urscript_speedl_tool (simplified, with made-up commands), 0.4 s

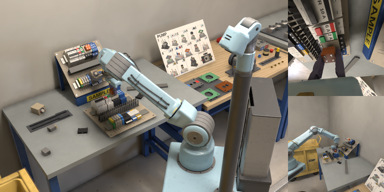R -196 985 1553, 2 100 2, -59 0 80, 27. Base. Camera 1089, -2 55 83, 100 3 0

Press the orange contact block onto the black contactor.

speedl(in_tool([0.000, 0.001, 0.007, 0.00, 0.00, 0.00]), a=5)
rq_move(255)
set_base([0.000, 0.000, 0.000])
